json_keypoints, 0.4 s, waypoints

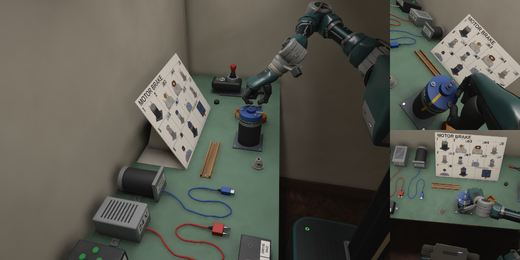R 454 -76 150, 6 2 -100, 94 32 7, 6, tips 17 32 106, 18 63 108, 6 43 74, -10 40 65, -21 39 59. Base. Camera 422 813 682, 24 -77 -59, -96 -26 -4
{"arm": {"points": [446.3, -79.1, 269.4, 441.7, -80.4, 148.8, 466.4, -71.9, 150.6], "thumb": [17.1, 31.8, 106.0], "index": [17.8, 62.6, 107.7], "middle": [6.4, 43.4, 74.1], "ring": [-10.0, 40.4, 65.5], "little": [-21.4, 39.1, 59.5]}, "base": [0.0, 0.0, 0.000]}

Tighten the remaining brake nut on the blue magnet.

{"arm": {"points": [440.4, -76.5, 259.6, 435.7, -77.5, 138.9, 461.3, -70.7, 140.8], "thumb": [16.7, 31.8, 106.1], "index": [18.3, 61.7, 108.1], "middle": [6.4, 43.7, 73.6], "ring": [-10.0, 39.9, 65.9], "little": [-21.2, 39.1, 59.5]}, "base": [0.2, -0.1, 0.000]}
